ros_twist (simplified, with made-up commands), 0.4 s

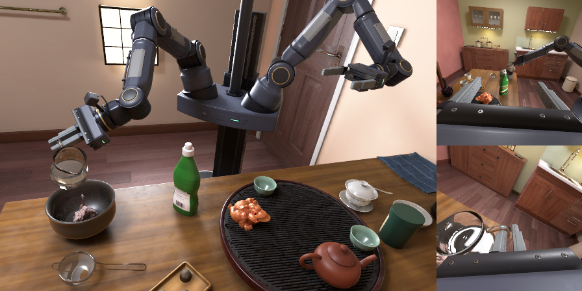R 751 -283 192, 60 -67 -43, -49 -74 46, 11. L 355 382 387, 61 -79 -7, -79 -61 -1, 110. Camera 1202 247 585, -83 -20 -51, -29 95 10

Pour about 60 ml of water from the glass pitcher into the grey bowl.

right_twist: {linear: {x: -0.011, y: 0.008, z: -0.004}, angular: {x: 0.07, y: -0.04, z: 0.02}}
right_gripper: {position: 0.000}
left_twist: {linear: {x: 0.000, y: 0.000, z: 0.000}, angular: {x: 0.00, y: 0.00, z: 0.00}}
left_gripper: {position: 0.110}
